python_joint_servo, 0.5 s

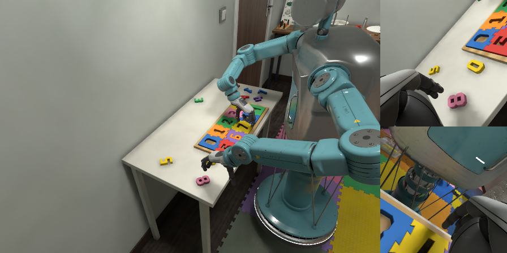R joints 79 22 -91 98 106 -75 -79, 336 -22 53, -3 1 -100, -87 49 3, 42, tips 15 8 124, 15 86 126, 6 43 74. L joints 51 98 -64 124 80 -30 1, 408 381 105, 0 1 -100, -88 48 0, 96, tips 15 12 123, 21 -106 124, 4 -106 125. Torso joints 236. Base. Camera 335 950 766, 23 -76 -61, -97 -24 -7
right.servo_j([1.373, 0.377, -1.584, 1.719, 1.854, -1.313, -1.387])
right.gripper.move(0.042)
right.move_thumb(0.015, 0.008, 0.124)
right.move_index(0.015, 0.086, 0.126)
right.move_middle(0.006, 0.043, 0.074)
left.servo_j([0.885, 1.704, -1.114, 2.157, 1.400, -0.527, 0.025])
left.gripper.move(0.096)
left.move_thumb(0.015, 0.012, 0.123)
left.move_index(0.021, -0.106, 0.124)
left.move_middle(0.004, -0.106, 0.125)
torso.move(0.236)
base.move(0.000, 0.000, 0.000)

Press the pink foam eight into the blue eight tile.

right.servo_j([1.373, 0.378, -1.584, 1.722, 1.853, -1.312, -1.386])
right.move_middle(0.006, 0.044, 0.074)
left.servo_j([0.885, 1.707, -1.115, 2.161, 1.395, -0.524, 0.030])
base.move(-0.029, -0.005, -0.082)
